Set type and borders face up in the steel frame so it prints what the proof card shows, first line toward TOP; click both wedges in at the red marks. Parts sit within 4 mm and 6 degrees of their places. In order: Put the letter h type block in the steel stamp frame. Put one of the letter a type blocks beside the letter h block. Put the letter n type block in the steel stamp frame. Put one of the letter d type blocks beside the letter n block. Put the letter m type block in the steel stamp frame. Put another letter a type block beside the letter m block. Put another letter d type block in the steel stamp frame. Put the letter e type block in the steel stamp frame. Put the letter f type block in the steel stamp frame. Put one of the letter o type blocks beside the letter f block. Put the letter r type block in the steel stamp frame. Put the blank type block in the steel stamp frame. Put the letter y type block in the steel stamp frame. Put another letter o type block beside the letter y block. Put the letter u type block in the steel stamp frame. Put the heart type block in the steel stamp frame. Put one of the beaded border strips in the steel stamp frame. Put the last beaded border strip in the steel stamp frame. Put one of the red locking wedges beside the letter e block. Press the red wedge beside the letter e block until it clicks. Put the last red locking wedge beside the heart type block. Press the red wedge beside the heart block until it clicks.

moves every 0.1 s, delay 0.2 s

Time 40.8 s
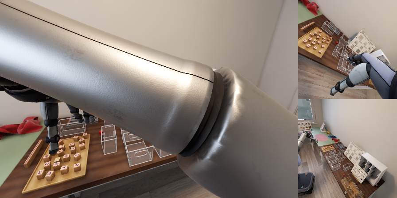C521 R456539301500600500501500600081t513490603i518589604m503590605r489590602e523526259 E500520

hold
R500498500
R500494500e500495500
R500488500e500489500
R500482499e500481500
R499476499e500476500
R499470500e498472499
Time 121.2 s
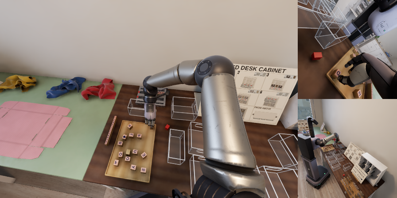C550 R500638325500600496494496400017t513519604i513561605m505537562r492534555e537549309 E480549

R499503499
R498508499
R498513499
R499516499
R499515499
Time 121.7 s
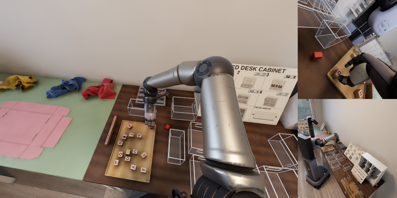C550 R500639326500600496494496400017t513519604i513561605m505537562r492534555e537549310 E480549

R499512499
R499507499
hold
hold
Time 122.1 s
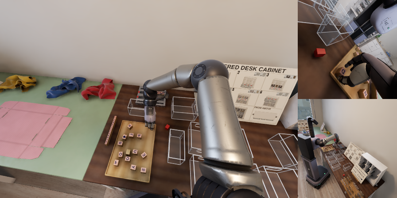C550 R500644325500600496494496400017t513519604i513561605m505537562r492534555e536553311 E480549

hold
Rt500503501i500496500
Rt500504501i500495500
Rt500504500i500495500
Rt500505500i500495500
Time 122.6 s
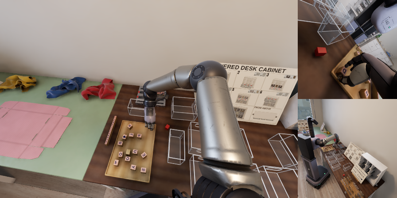C550 R500645326500600496494496400015t513520604i513559605m505537562r492534555e535553311 E480549

Rt500505500i500495500
Rt500501500i500499500
Rt500504499i501495499
Rt501508497i502491497m500500498r500500498
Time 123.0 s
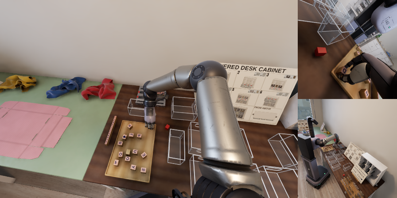C550 R500645326500600496494496400010t513523605i512555606m505537562r492534555e535553311 E480549

R500498499t501511496i502488496m500500497
R500489499r500500498
R500476499t501512497i501489497m500500497r500500498
R499458499501499500500m500500497r500500498
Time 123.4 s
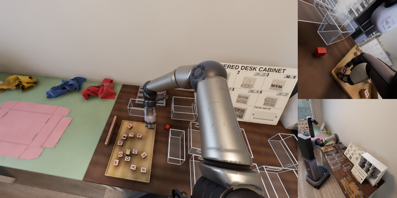C550 R500645325500600496494496400009t513524604i513553605m505537560r492534554e535553311 E480549

R499445499500500500500r500500498
R499443502500504500500
R499450506500511500500m500500497r500500498
R497466515500524500500
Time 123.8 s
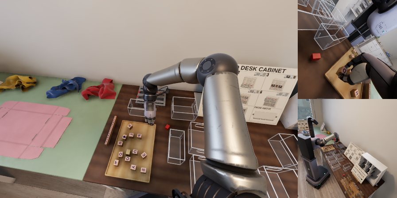C550 R500632326500600497494497400008t513524604i513554605m506537557r492534551e538547308 E480549

R496482524500537500500
R494493533500550500500i502488496m500500498r500501498
R494498538500558500500
R494499541500562500500e516501497
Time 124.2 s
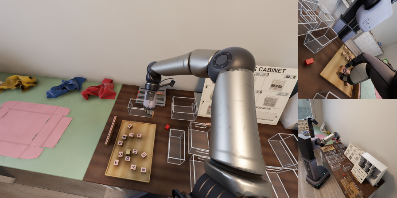C550 R499621331499600497468497405008t513524604i513554605m506537554r492534550e542541305 E480549

R493499542500564501500m500501499r500501498e515497495
R493499543500564501500
R493499542500564501500
R493499542500565500500
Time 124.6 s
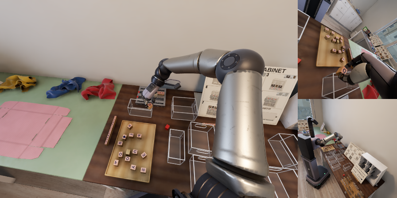C550 R497621344497600498416497446009t513524604i513553605m506537553r492536547e547542304 E480549

R493498542501565500500
R493499542501565500500
R493499542501565500500
R493499542501564500500
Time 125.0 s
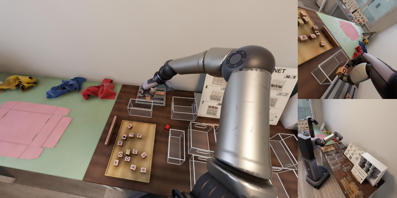C550 R495621358497600500401497514009t513524604i513553605m506538553r492536547e548539302 E480549

R492499542501564500500
R493500541501564499500
R494503541501563499500
R494511539501560499500
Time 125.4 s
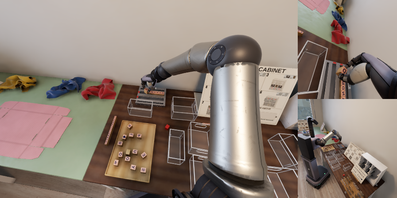C550 R493622371497600501434497575009t513524604i513553605m506538553r492536547e537534301 E480549

R493519537502556499500
R489531529503544499500
R487541520503531499500e442569496
R489541510502517500500
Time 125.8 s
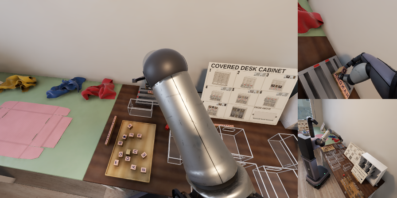C550 R494626384499600501494499600009t513524604i513553605m506538553r492536547e504539299 E480549

R495535504
R498521501
R499510499501501499500
hold
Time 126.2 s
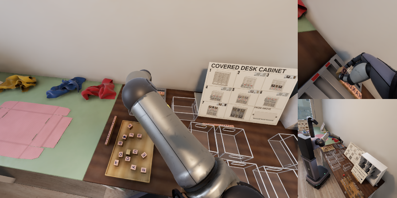C550 R490638388500600503514497599009t513524604i513553605m506538553r492536547e490557298 E480549

hold
hold
hold
hold
hold
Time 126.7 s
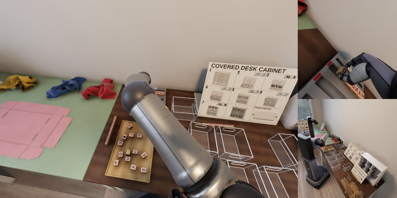C550 R490640388501600504515496599009t513524604i513553605m506538553r492536547e489560298 E480549

R501500498500501500500
R503502498500502500500
R505503498
R505505498
R505505498500501500500
R504506498
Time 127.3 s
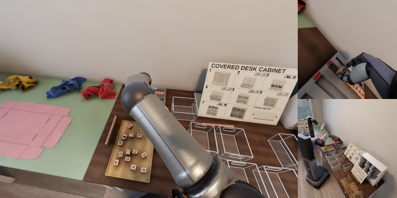C550 R491641388501600504516496599009t513524604i513553605m506538553r492536547e489560298 E480549

R503506499
R502507499
R501505499
hold
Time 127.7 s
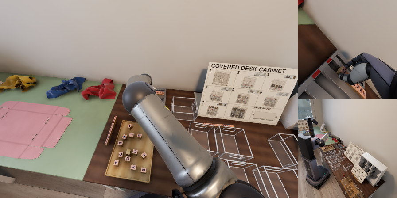C550 R493643388501600503517497598009t513524604i513553605m506538553r492536547e490561299 E480549

hold
hold
Rt501510498i501491498
R500498499t500504499i500497499
Rt500499500i500501500
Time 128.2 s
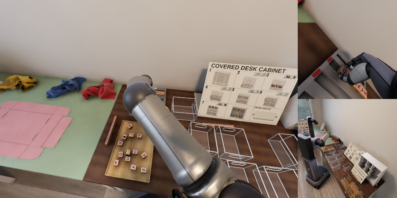C550 R493644388501600503517496599009t513524604i513553605m506538553r492536547e490562299 E480549

R500496499t500498500i500502500
R500493499t500497500i500503500
R500487499t500496500i500504500
R499478498t500496500
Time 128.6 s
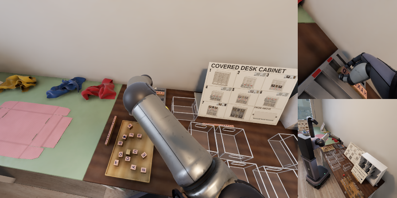C550 R493644388501600503517497599012t513522605i513555605m506538553r492536547e490561299 E480549

R499469497m500499504r500499504
R499459494t500499500i500501500m500500505r500498505e501468490
R499452491i500501500m500500506r500498507e503461487
R499454489m500500505e505461487
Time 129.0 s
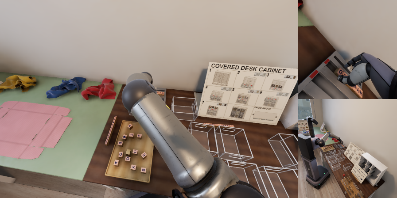C550 R493638388501600504517496598017t512519605i513559605m506538553r492536547e490558298 E480549

R498461489m500500504r500500504e505468488
R498475492
hold
Rm499500501
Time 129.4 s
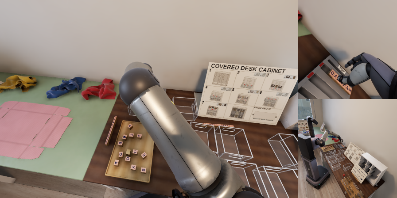C550 R492625385501600504517496598018t512518605i513560605m506537560r492534554e491546295 E480549

hold
R500499499
Rm500499501
hold
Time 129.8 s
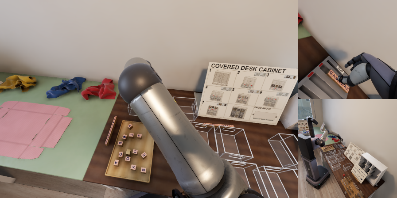C550 R492622384501600503517497599017t512518605i513560605m505537562r492534555e491544293 E480549

R498501499501499502500
R496504500503499505500
R493508500505498510500
R491510501508499513500
R489509500511501516500
R489506499514504517500e530488511
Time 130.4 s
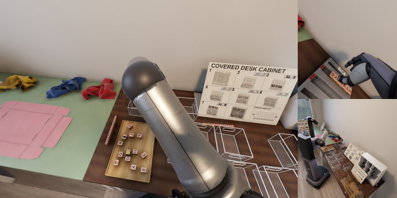C550 R491623385494600507516494599017t512518605i513560605m505536562r492534555e493543294 E480549

R490501495515509516500e536486512
R494497490514514512500e542486512
R499492483511519507500e547485510
R504488474506522502500e550486508
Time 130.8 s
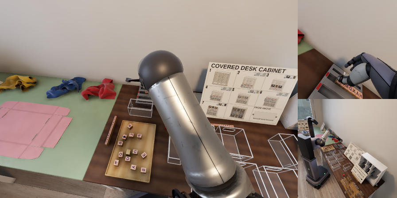C550 R487626385477595522522483596017t512518605i513560605m505536562r492534555e502539298 E480549

R506484463499523498500e551487506
R507481453493521494500e550489503
R507478446487518491500e548491501
R507476442483513490500e545493499
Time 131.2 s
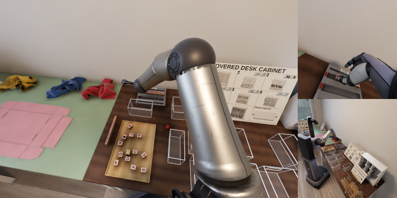C550 R488622377481593533545478587017t512518605i513560605m505536562r492534555e517535300 E480549

R507474442480509489500e541495497
R506474446481505490500e535496497
R505476454483502491500e528498497
R504481466487500494500e520499497
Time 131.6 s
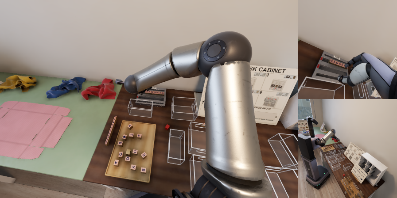C550 R490615359495598518556488582017t512518605i513560605m505536562r492534555e531532300 E480549

R503488479491500496500e512500498
hold
hold
hold
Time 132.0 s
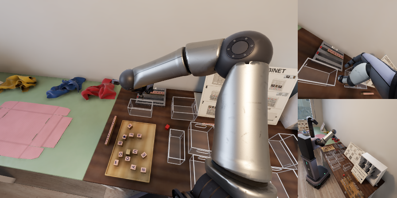C550 R492609348501600504556496583017t512518605i513560605m505536562r492534555e539531299 E480549

hold
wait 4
R499500492
R499500482500502500500
R498501463500505500500
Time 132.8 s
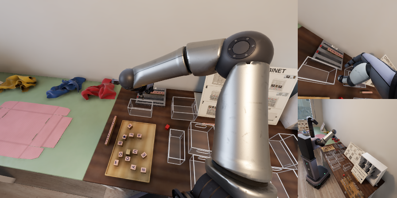C550 R492609348502600503556497583017t512518605i513560605m505536562r492534555e540531299 E480549

R498504445500509500500
R497514429500511500500
R498526419500513499500
R498541414500514499500
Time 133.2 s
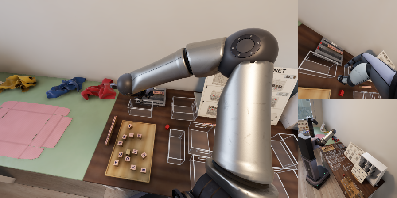C550 R492610339502600503559497580017t512518605i513560605m505536562r492534555e539529297 E480549

R498552413500514499500
R498557416500514500500
R498556423499513500500
R499546438499510500500
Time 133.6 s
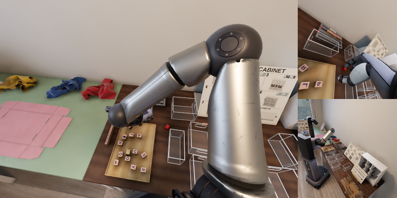C550 R491620313502600503570496571017t512518605i513560605m505536562r492534555e529528298 E480549

R500534455499507500500
R500519474
R500509487
hold
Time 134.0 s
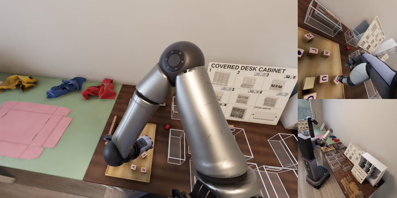C550 R491636292503600503578496562017t512518605i513560605m505536562r492534555e511537300 E480549

hold
hold
R500504500
R500509501500501500500
R500514501
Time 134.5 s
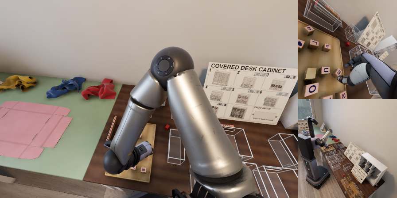C550 R490638289503600502579496561017t512518605i513560605m505536562r492534555e508539300 E480549

R500516501
R500515500
R500512500
hold
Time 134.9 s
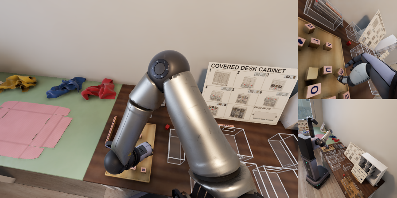C550 R491642289503600502580496560017t512518605i513560605m505536562r492534555e506541301 E480549

hold
hold
hold
Rt500505500i500495500
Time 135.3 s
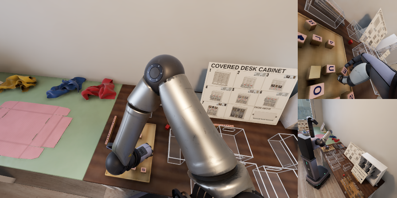C550 R491645289503600502580496560017t512518605i513560605m505536562r492534555e504544302 E480549

hold
Rt500505500i500494500
Rt500505500i500494500
Ri500494500
Rt500503499i500496499
Rt501507498i501492497m500500498r500500498
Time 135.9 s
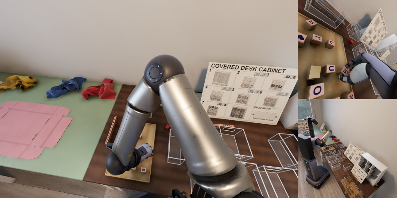C550 R491645289503600502580496560010t513523605i513555606m505536562r492534555e504544302 E480549

Rt501511496i502489495m500500497
R499498499i502490496r500500497
R499489499t501513497i502489497m500500497
R499477499m500500497r500500498
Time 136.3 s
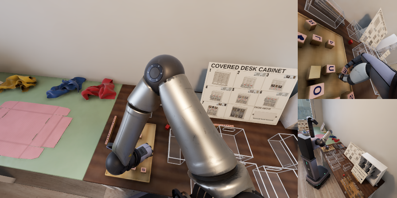C550 R491645289503600502580496560009t513523604i513553605m505536560r492534554e504544302 E480549

R500459500r500500498
R500446501
R500444506500498500500m500500497r500500498
R499451514500496500500
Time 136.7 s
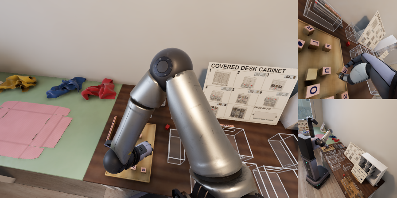C550 R491637289503600502580496560008t513524605i513554605m505536557r492534551e508539301 E480549

R498467532500492500500i501488496r500500498
R497482551500489499500m500501498r500501498
R496493569500485499500
R496498579500483499500
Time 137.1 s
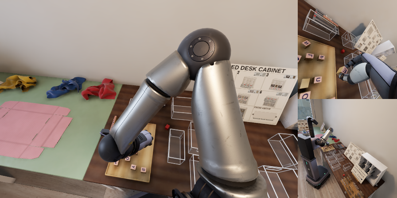C550 R490623295502600502577497564008t513524605i513554605m505536555r492534549e520529298 E480549

R495500585500481500500
R495500588501480500500r500501499
R496500589501479500500
R496499590501479500500
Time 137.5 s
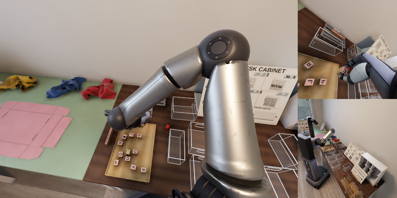C550 R489622320502600501564497577009t513524605i513554605m505537553r492535548e529531299 E480549

R496499589501480500500
R496500589502480500500
R495501589502480500500
R495503588502480500500
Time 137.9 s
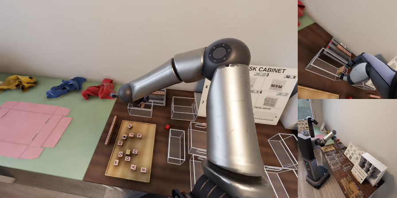C550 R487622348502600502545498589009t513524605i513554605m505537553r492536547e535536303 E480549

R496511584501481500500
R496523576501482500500
R497537559501486501500
R497546541502490501500
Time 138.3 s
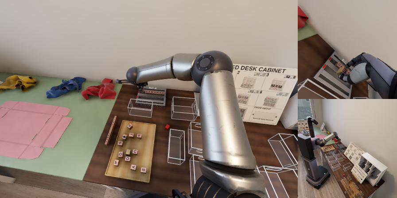C550 R486624375502600502526498597009t513524605i513554605m505537553r492536547e533545308 E480549

R498543522502494501500
R497534510
R498520502
hold
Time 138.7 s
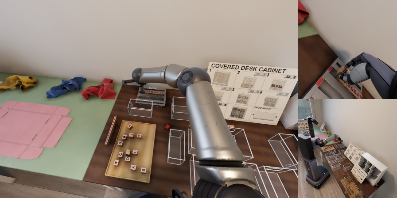C550 R486637388501600503515497599009t513524605i513554605m505537553r492536547e528559312 E480549

R499503499
hold
hold
hold
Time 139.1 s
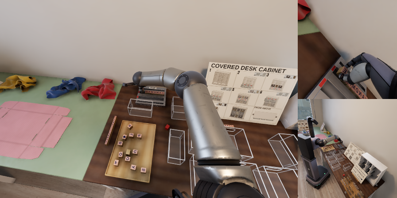C550 R486641389501600503514497599009t513524605i513554605m505537553r492536547e527563313 E480549

hold
hold
R499498498
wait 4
R501500498500501500500
R502502497
R504503496499501500500
R504504497
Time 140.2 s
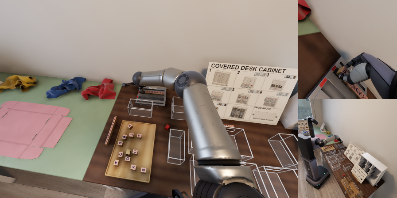C550 R486640389500600503514497599009t513524605i513554605m505537553r492536547e527563313 E480549

R504505498
R504506498
R503506498
R502506498
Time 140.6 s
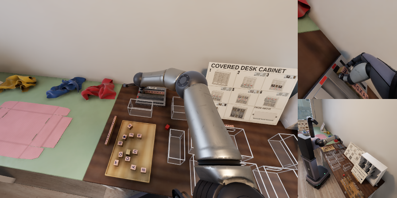C550 R487642388500600503515497599009t513524605i513554605m505537553r492536547e527563313 E480549

R501504498
hold
hold
hold
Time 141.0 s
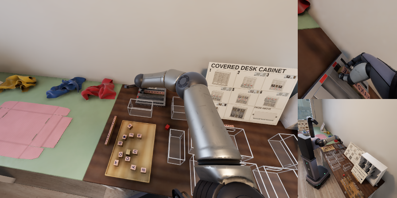C550 R488644388500600502515498599009t513524605i513554605m505537553r492536547e528564313 E480549

Rt501511497i502489497
R499498499t500505499i501495499
Rt500499500i500501500
R499495499t500498500i500502500
R499488498501500500500t500497500i500503500
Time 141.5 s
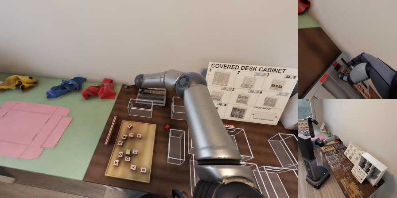C550 R488644388500600502515498599009t513525605i513554605m505537553r492536547e528564313 E480549

R499477498t500496500i500503500
R499461494t500495500i500504500m500499503r500499503
R497447488t500497500m500500505r500499504
R493446472m500500505r500499504
